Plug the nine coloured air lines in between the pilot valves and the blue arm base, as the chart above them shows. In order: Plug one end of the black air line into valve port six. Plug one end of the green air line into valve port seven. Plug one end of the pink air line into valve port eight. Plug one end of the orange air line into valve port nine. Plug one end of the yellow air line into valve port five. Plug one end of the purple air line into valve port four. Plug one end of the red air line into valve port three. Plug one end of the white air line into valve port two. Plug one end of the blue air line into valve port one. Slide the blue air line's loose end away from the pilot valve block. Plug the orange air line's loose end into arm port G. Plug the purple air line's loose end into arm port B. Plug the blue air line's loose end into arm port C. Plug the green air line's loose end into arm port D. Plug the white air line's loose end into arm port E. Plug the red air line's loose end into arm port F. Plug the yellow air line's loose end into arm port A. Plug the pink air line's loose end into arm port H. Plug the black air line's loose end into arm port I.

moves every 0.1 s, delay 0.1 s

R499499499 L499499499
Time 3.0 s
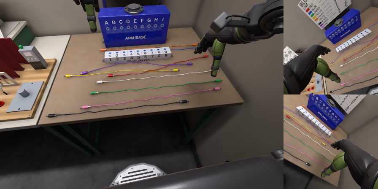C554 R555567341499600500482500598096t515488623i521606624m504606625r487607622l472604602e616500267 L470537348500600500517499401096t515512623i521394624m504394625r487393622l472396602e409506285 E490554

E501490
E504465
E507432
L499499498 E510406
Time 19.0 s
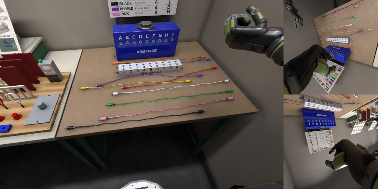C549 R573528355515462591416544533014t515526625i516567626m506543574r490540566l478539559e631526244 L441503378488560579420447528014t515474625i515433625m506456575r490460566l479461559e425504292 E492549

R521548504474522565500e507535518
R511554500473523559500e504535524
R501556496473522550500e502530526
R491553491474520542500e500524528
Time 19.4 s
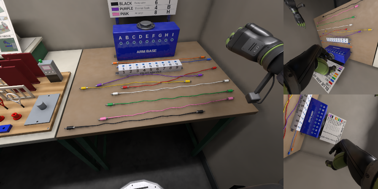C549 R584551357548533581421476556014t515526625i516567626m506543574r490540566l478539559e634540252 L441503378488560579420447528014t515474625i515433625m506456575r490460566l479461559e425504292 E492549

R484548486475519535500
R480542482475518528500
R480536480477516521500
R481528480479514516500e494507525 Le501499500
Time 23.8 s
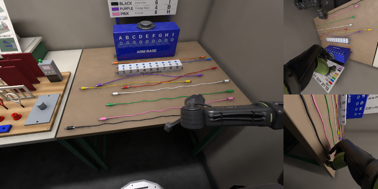C549 R567619336569571510486500599014t515526625i516567626m506543574r490540566l478539559e612570298 L441503378488560579420447528014t515474625i515433625m506456575r490460566l479461559e425504292 E492549

R500504498500500499500
Ri500501500
Rt502500500
hold
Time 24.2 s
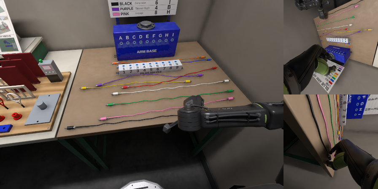C549 R567620336571569511486499599014t513527624i515567625m506543574r490540566l478539559e611571300 L441503378488560579420447528014t515474625i515433625m506456575r490460566l479461559e425504292 E492549

Rt503500500
R501501499
R501500499
Rt504500500i501500500
hold
Rt502505500i500495500
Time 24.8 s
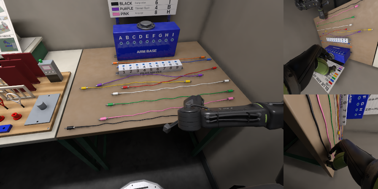C549 R567620336571570510486499599014t514526624i515567625m506543574r490540566l478539559e611571299 L441503378488560579420447528014t515474625i515433625m506456575r490460566l479461559e425504292 E492549

Rt501505500i500496500
Ri500495500
Rt501505500i501494500
Rt501504500i501494500
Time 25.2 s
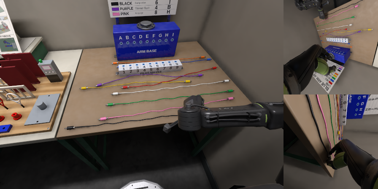C549 R567620336571570510486499599009t514530624i515565626m506543574r490540566l478539559e611571299 L441503378488560579420447528014t515474625i515433625m506456575r490460566l479461559e425504292 E492549

Rt501505500i501493500
Rt500505500i501491499
Rt500505500i501491499
Rt500501500
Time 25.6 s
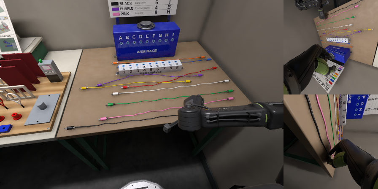C549 R567620336571570511486499599002t515535625i515561627m506543574r490540566l478539559e611571299 L441503378488560579420447528014t515474625i515433625m506456575r490460566l479461559e425504292 E492549

Rt502510496i503485495m500500499r500500499l500500499
Rt503521491i505475489m500500497r500500497l501500497
Rt504528487i506469485
Rm500500497r500500497
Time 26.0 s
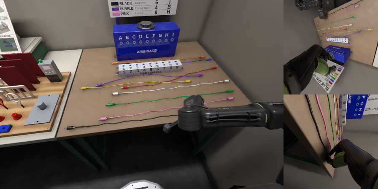C549 R567620336571570511486499599000t515536624i516558626m506543572r490540564l479539558e611571299 L441503378488560579420447528014t515474625i515433625m506456575r490460566l479461559e425504292 E492549

Rt503527488m500500497r500500497l501500498
Rm500500497l501500498
Rm500500497r500500497l500500498
Rm500500497r500500497l500500498
R500500498
R500496498m500500497r500501498l500501498
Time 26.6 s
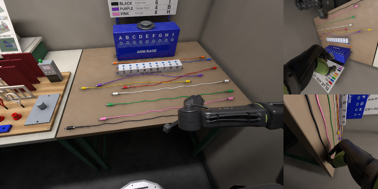C549 R567620336571570511486499599000t515536624i516558626m507544567r490540559l479539554e611571299 L441503378488560579420447528014t515474625i515433625m506456575r490460566l479461559e425504292 E492549

R500491498
R499481501500500501500t503524490i505473488m500500497r500501498l500501498
R498475504500500503500t502515495i503481493m500501498r499501498e502486502
R494476512500501507500t501512496i502485495l500501499
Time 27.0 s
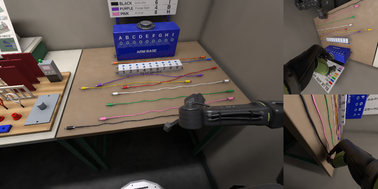C549 R567616336571570510486500599000t515536624i516558626m507544564r490541557l479540552e611570299 L441503378488560579420447528014t515474625i515433625m506456575r490460566l479461559e425504292 E492549

R489481521500502512500m500501499r499502499
R487486528500503516500
R486488532500503518500l500501500
R485489534500502519500t502515495i503483494
